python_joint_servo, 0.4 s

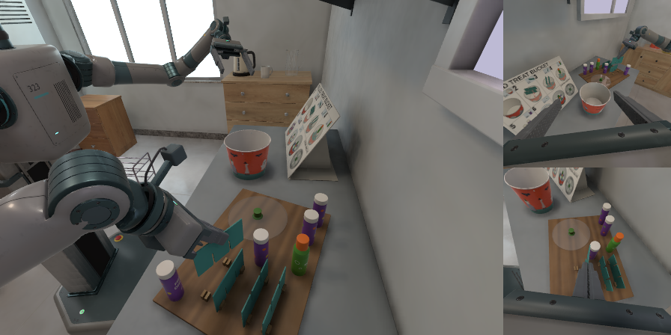R joints 44 69 -30 105 -92 75 -15, 624 -431 179, 43 37 -82, 65 -76 0, 1. L joints 65 49 -30 87 -72 83 -26, 691 269 353, 27 -81 -52, -89 -41 18, 128. Torso joints 678. Base. Camera 676 -727 544, 5 82 -57, 100 -8 -3
right.servo_j([0.765, 1.212, -0.525, 1.828, -1.606, 1.306, -0.262])
right.gripper.move(0.001)
left.servo_j([1.141, 0.849, -0.531, 1.510, -1.252, 1.456, -0.455])
left.gripper.move(0.128)
torso.move(0.678)
base.move(0.000, 0.000, 0.000)

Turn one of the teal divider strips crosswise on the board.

right.servo_j([0.874, 1.081, -0.611, 1.898, -2.124, 1.451, 0.576])
right.gripper.move(0.000)
left.servo_j([1.141, 0.849, -0.531, 1.509, -1.252, 1.456, -0.455])
